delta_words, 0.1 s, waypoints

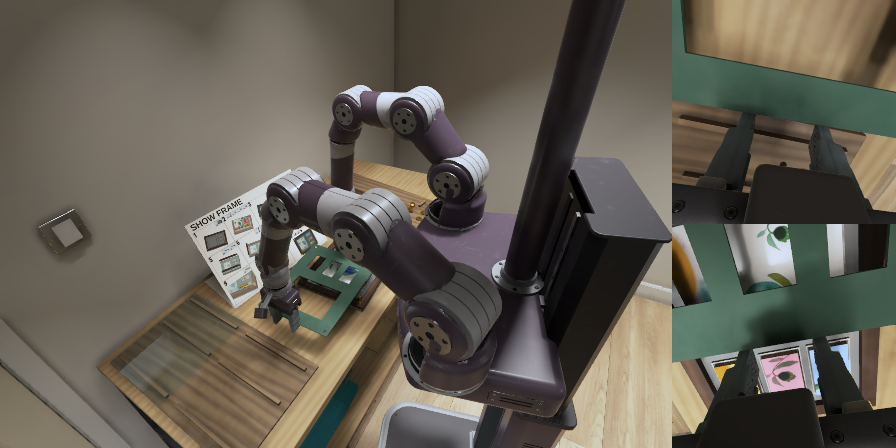R -37 787 901, 0 100 1, -85 -1 52, 50. L -209 787 623, -2 100 -3, 85 0 -52, 50. Base. Camera 870, -6 60 80, 100 9 0

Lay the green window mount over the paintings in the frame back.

R right 26 away 37 tipnear 1 cw 2 close 1 L right 33 up 1 away 49 tipaway 2 cw 3 tipright 1 close 1 B500500500
